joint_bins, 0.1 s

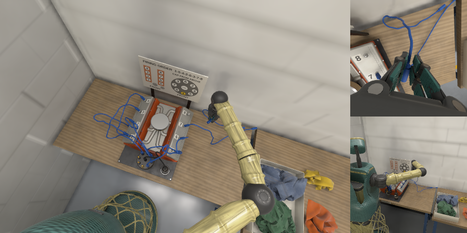R joints 90 50 82 81 86 87 68, 858 -418 295, -1 -13 -99, -60 -79 11, 15. Torso joints 822. Base. Camera 350 -243 1303, 40 6 -91, 28 -96 6

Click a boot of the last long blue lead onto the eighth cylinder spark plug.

130 124 124 135 114 127 151 0 128 128 128 128
